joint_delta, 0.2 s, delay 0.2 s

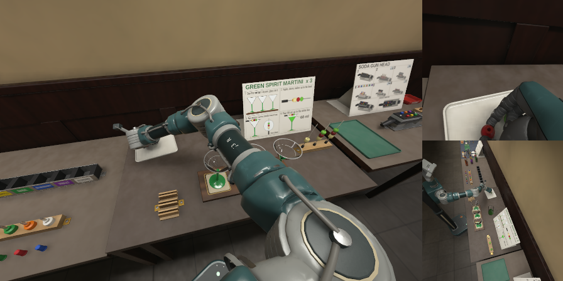R joints 86 18 -118 63 49 -56 135, 748 -107 843, 35 24 -91, 57 -82 0, 5, tips 16 31 124, 16 59 125, 7 44 67, -10 40 59, -21 40 53. Torso joints 698. Base. Head -38 46. Camera 119 -52 1421, 55 -43 -72, -61 -79 0

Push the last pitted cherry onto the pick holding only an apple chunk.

R571594505649500446510495t501512496i502488496m500500497r500501498l500501499 B500500500 E501500
